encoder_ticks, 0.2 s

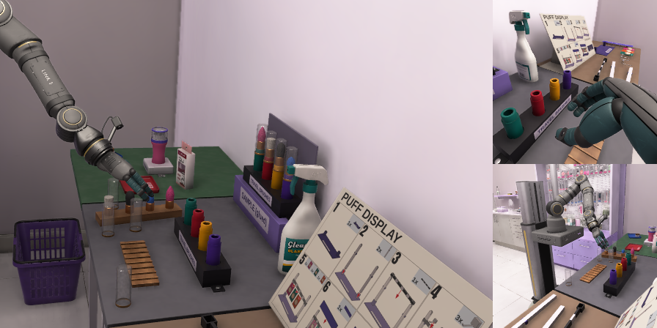R joints -61 50 -67 134 2 -13 112, 495 -112 130, 66 6 -75, 14 -99 5, 29, tips 13 18 105, 18 60 105, 4 60 105. Torso joints 519. Base. Camera 254 -1316 623, 35 88 -32, 94 -34 9
1358,2621,1281,3568,2069,1899,3326,29,13,18,105,18,60,105,4,60,105,519,0,0,2048

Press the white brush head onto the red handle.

1227,2561,1240,3563,2055,2100,3244,29,13,19,105,18,60,105,4,60,105,518,0,0,2048
